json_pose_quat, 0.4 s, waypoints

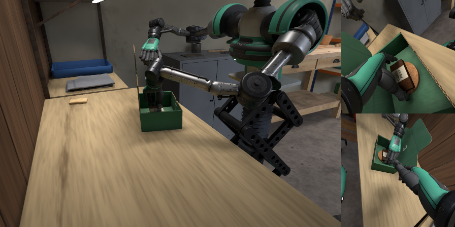R 435 -249 1009, 0 2 -100, 59 81 1, 0, tips 64 95 80, 23 70 100, 5 72 106, -13 68 100, -30 60 86. L 496 -4 878, 0 0 -100, 18 98 0, 96, tips 15 17 120, 21 -108 123, 4 -112 122, -12 -112 118, -27 -107 100. Base. Camera 740 833 1241, -31 -86 -40, -94 34 -1
{"right": {"position": [0.435, -0.249, 1.009], "rotation": [0.001, -0.308, -0.951, -0.008], "gripper": 0.000, "thumb": [0.064, 0.095, 0.080], "index": [0.023, 0.070, 0.100], "middle": [0.005, 0.072, 0.106], "ring": [-0.013, 0.068, 0.100], "little": [-0.030, 0.060, 0.086]}, "left": {"position": [0.496, -0.004, 0.878], "rotation": [0.001, -0.090, -0.996, 0.002], "gripper": 0.096, "thumb": [0.015, 0.017, 0.120], "index": [0.021, -0.108, 0.123], "middle": [0.004, -0.112, 0.122], "ring": [-0.012, -0.112, 0.118], "little": [-0.027, -0.107, 0.100]}, "base": [0.000, 0.000, 0.000]}

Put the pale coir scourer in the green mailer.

{"right": {"thumb": [0.065, 0.095, 0.079], "middle": [0.005, 0.073, 0.106], "ring": [-0.013, 0.067, 0.100]}, "left": {"position": [0.496, -0.003, 0.948], "thumb": [0.015, 0.018, 0.119], "index": [0.021, -0.113, 0.120], "middle": [0.004, -0.113, 0.122], "ring": [-0.012, -0.113, 0.118], "little": [-0.029, -0.110, 0.099]}}
